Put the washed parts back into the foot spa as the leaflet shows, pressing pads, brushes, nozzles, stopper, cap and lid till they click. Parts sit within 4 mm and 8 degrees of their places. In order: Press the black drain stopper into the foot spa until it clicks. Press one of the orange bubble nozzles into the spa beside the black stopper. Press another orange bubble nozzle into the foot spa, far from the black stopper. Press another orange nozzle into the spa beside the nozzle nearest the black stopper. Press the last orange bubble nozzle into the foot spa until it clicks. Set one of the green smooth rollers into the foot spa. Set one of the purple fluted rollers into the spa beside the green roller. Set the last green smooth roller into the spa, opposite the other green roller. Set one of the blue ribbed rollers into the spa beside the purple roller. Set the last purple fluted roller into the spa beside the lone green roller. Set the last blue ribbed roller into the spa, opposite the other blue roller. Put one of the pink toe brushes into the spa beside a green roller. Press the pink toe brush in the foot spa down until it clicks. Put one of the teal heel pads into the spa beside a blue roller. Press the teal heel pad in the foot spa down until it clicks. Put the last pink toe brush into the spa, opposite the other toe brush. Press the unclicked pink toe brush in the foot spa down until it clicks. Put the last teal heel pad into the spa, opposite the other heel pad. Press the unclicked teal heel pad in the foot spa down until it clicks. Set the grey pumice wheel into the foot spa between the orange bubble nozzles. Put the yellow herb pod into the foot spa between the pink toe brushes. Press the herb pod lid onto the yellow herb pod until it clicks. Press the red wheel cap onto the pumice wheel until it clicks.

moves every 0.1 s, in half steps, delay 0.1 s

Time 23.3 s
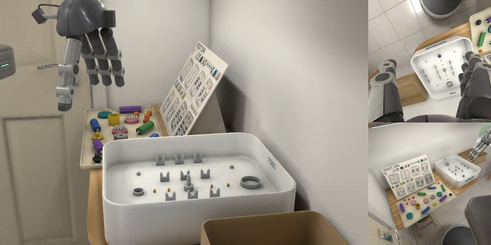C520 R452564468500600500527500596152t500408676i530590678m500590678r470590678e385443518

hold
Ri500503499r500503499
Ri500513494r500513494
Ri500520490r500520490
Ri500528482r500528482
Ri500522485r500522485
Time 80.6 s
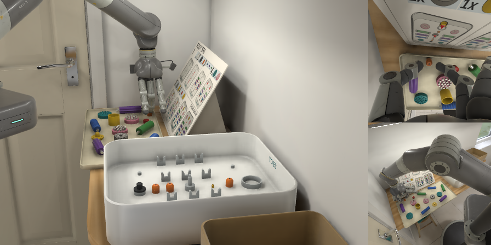C520 R470629640501600495521495402027t500473676i530623658m500524678r470625657e405513584

R500514500500500500500t500505500m500495500
Rt500505500m500495500
Rt500505500m500495500
R499500498t500505500m500495500
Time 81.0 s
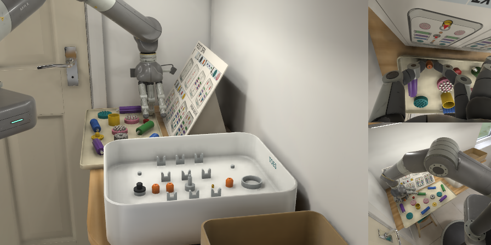C520 R470631640501600495521495402017t500479676i530623658m500519678r470625657e406515585

Rt500501500m500499500
Rt500504498i500500499m500493497r500498502
Rt500507497i500496503m500487495r500493506
Rt500510496i500492506m500484493r500493506
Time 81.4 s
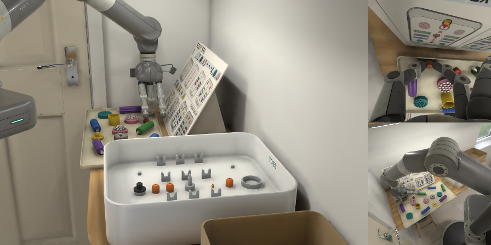C520 R470631640501600495521495402014t500480676i530622660m500517678r470624658e406515585

Ri500493506r500492506
R500496500t500511496i500495504m500484494r500492506
R500480493500498500500i500497502m500485494r500492506
R499462481500494500500r500492505
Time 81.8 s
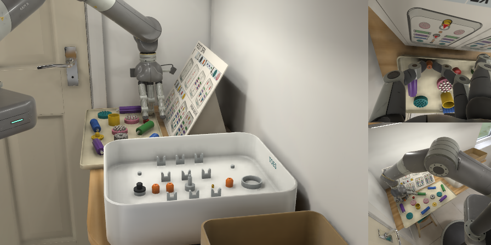C520 R470631640501600495521495402012t500481676i530611668m500516678r470614665e406515585

R498456443500482500500i500498502r500492505
R499462407500470500500t500510496i500497502r500492505
R500468385500462500500i500498501r500492505
R500474377500460500500i500499501r500492505
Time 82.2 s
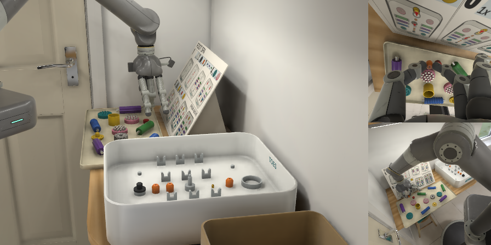C520 R470621622503600496541495409012t500481676i530606672m500516678r470604672e403499572

R504474375498458501500
R505472374498458501500
R509472376498460501500
R511472375498458501500
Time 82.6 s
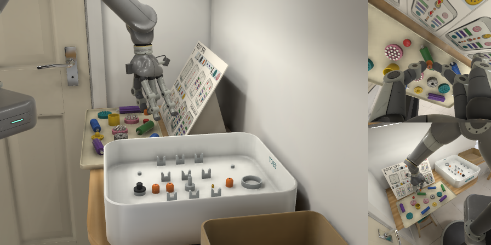C520 R471616597504600497565495424012t500481676i530606672m500516678r470598675e403488559

R514470376498458501500
R515470377498458501500
R517470378498458501500
R519470377498456501500
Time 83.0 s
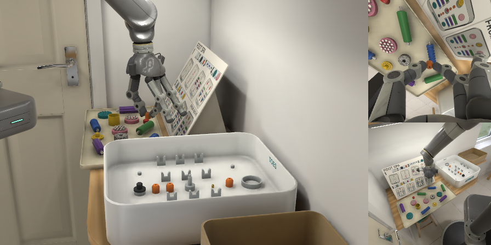C520 R474610570505600498586495450012t500481676i530606672m500516678r470598676e401479541

R526470380498454501500
R532472382498454501500
R538478384498452501500
R545482384500450500500
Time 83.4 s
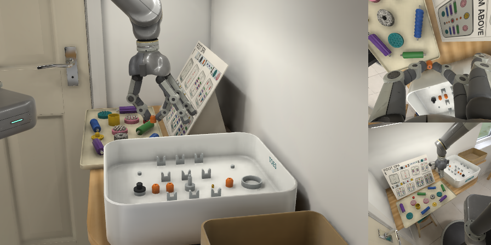C520 R480604543505600499598495483012t500481676i530606672m500516678r470598676e399475527

R552490386500450500500
R557502388498450501500e542518465
R561516390497448499500
R563524393499448498500
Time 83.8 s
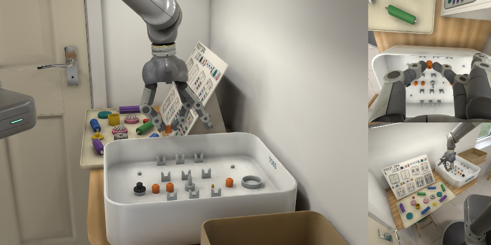C520 R492602518504600501597495522012t500481676i530606672m500516678r470598676e406477518

R565528399500446500500
R570532406500442500500
R570534417499440498500
R565532428499444498500
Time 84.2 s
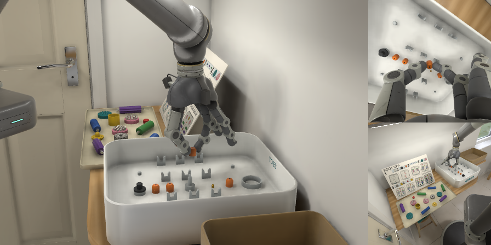C520 R509610494503600504575496566012t500481676i530606672m500516678r470598676e423490503

R548532449501458497500
R531532470501472497500
R514518488
R503504498
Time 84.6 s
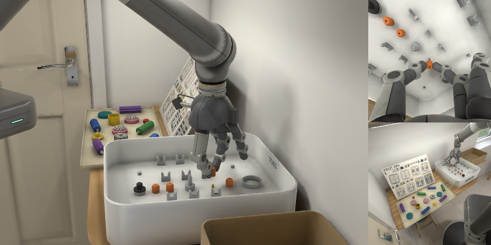C520 R517616486502600505558495581012t500481676i530606672m500516678r470598676e430498496

R498500501499500498500
hold
R500502500
R501510502
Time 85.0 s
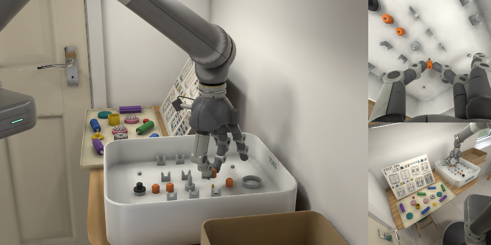C520 R517616486503600504558495581012t500481676i530606672m500516678r470598676e430498496

R501520502
R501522502
R501518502
R500516500
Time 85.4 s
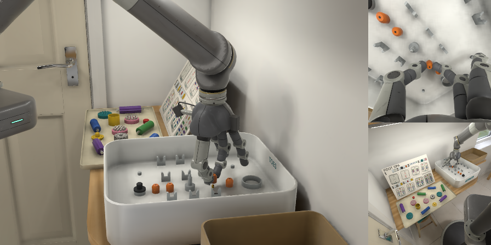C520 R517621486503600504558495581012t500481676i530606672m500516678r470598676e432500496

R500516500
hold
hold
R497512499t500513495i500503498m500480492r500501499
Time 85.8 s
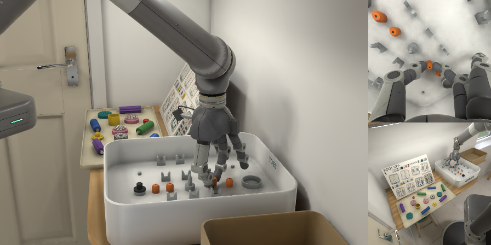C520 R517622486503600504558495581012t500481675i530606672m500517678r470598676e433500496

R497518499t500523489i500505497m500465481r500503498
R497522499t500531483i500504497m500453470r500502498
R497526499t500531483i500502499r500499500
R497530499m500453470r500496501
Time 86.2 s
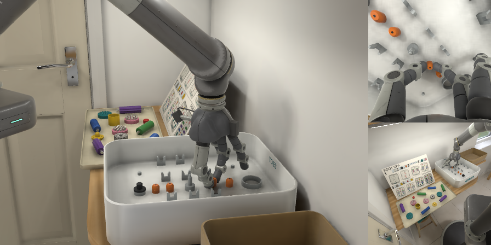C520 R517624486504600504558495581010t500483674i530609670m500516677r470600674e433501496

R497532499i500497502r500496502
R497536499
R496536501
hold
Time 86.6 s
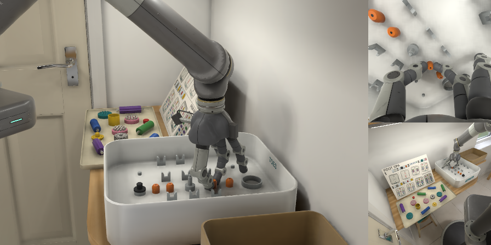C520 R517625486504600504558494581010t500484673i530607671m500517677r470596676e433501495

R497536502
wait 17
R497526502t500522490m500462480r500499500
R497516502t500508497m500486495r500499500
R497508502t500499500m500500501r500501500
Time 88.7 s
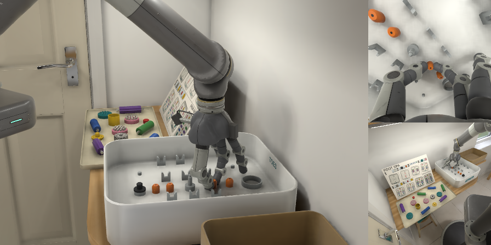C520 R517625486504600504558495581010t500484673i530606671m500517677r470595676e433501495

R497500502t500498500m500502500r500501500
R498498501t500497500m500502500
R497490502t500497500m500503500
R495464511500498500500t500486501i500509494m500512500r500514492
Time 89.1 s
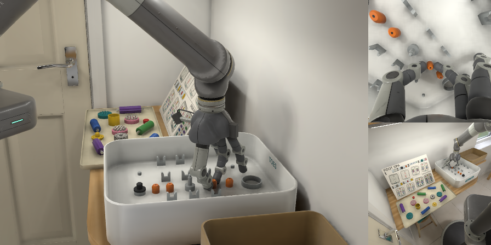C520 R517624486503600504558495581016t500481674i530606671m500520678r470596676e433501495

R489440524500496500500i500513490m500512500r500518489
R471430550500490500500t500489501i500513490m500509500r500523485e458450530
R451434578502484499500t500494501i500509493r500517488e443440538
R433446590503482498500i500509492r500512491e434438534
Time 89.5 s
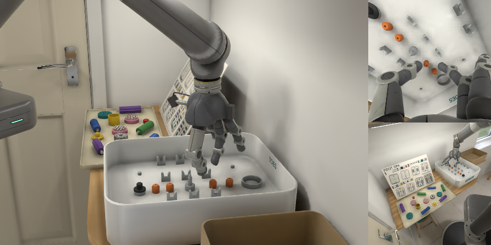C520 R512611495504600505553494584040t500468675i530616665m500531678r470615664e423490501

R422460592506482498500t500498501i500508493
R418472593509482499500
R417478596509482499500r500502499
R416484597509482499500
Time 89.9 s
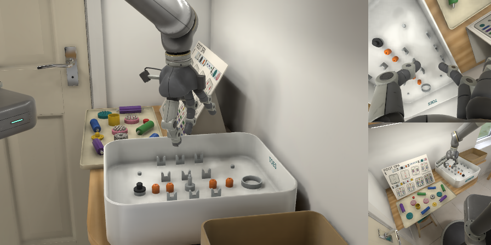C520 R495603515505599510541489591042t500466676i530624657m500532678r470624658e407478507

R414494595509482499500
R413522586507482500500
R417550577504480499500r500502498
R428568562503480501500
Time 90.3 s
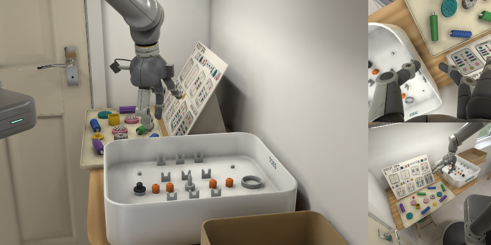C520 R478603534505599515529484594042t500466676i530625657m500532678r470623659e398474510

R442576546503484501500
R461570528503490501500
R480554513501494502500
R492528506
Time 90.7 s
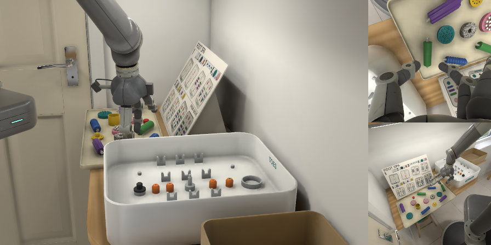C520 R465619544503599517517483597042t500466676i530625657m500532678r470623659e402475512

R498508501
hold
hold
R502516499t500504500m500497500r500502498
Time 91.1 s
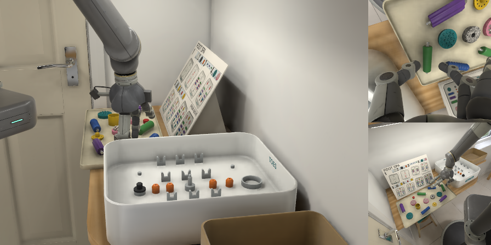C520 R464622545502599517516483597042t500466676i530625657m500532678r470623659e405477512

R500530500t500505500m500496500
R500532500500498500500
R500526500t500505500m500496500r500502498
R499520498t500505500m500496500
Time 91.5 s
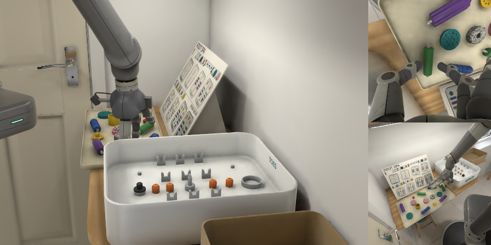C520 R464628545502599517516483597035t500470676i530625657m500528678r470622659e410480511

R499514498t500505500m500496500
R500508500t500505500m500496500
Rt500505500m500496500
Rt500505500m500496500
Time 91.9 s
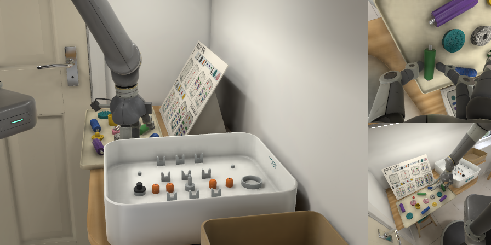C520 R464631545502599517516483597026t500475676i530625657m500524678r470622660e412481511

Rt500505500m500496500
Rt500501499i500499500m500497499
Rt500504498i500496503m500491497r500500499
R500496500t500508497i500493506m500486495r500496503
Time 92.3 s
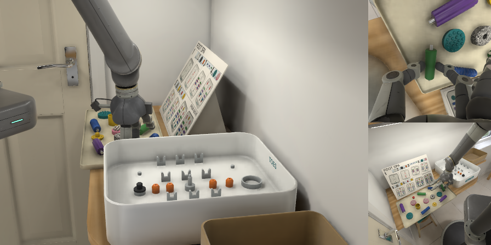C520 R464631545502599517516483597021t500478676i530624658m500523678r470622660e412481511

R499476498t500509497i500492506m500486495r500493506
R502448496502502499500t500510497i500492506m500486495r500493505
R509418484500508500500i500492506r500495503e436466504
R519398468500514500500i500492505r500496503
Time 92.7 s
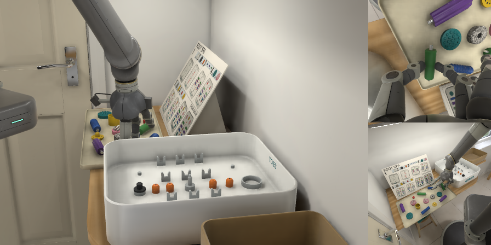C520 R464625545503598517516482597019t500479676i530616664m500521678r470613667e407478511

R537400447500524500500i500492505r500493504
R550418424501532502500i500492505r500493504
R562444409503540501500i500492505r500496502
R570470399502544499500i500492505r500495502
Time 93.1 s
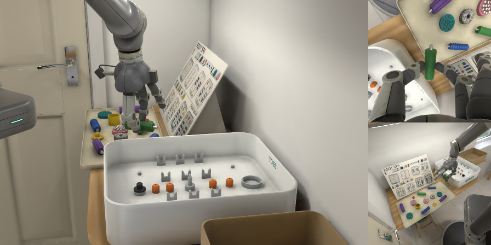C520 R473603531507598517536482591019t500479676i530606671m500521678r470604672e393472509

R571486393502544499500i500491504r500495503
R570496391502546499500
R571500393501546497500i500495502r500495503
R569502394502546496500r500498501
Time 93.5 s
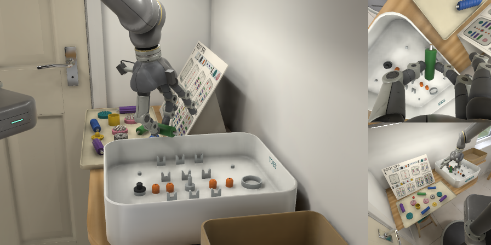C520 R487600510512598516562480576019t500479676i530596675m500521678r470600674e399474504

R569504394502546496500
R571506393501546497500
R571508393499546498500
R568514397498544497500e556540482
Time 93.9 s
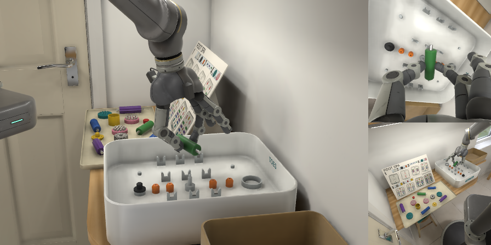C520 R505601483519598511587478545019t500479676i530595676m500521678r470598675e412483496

R562530406498540497500e558544483
R553544421499534498500e556548480
R536550450499524498500
R518548476498512497500
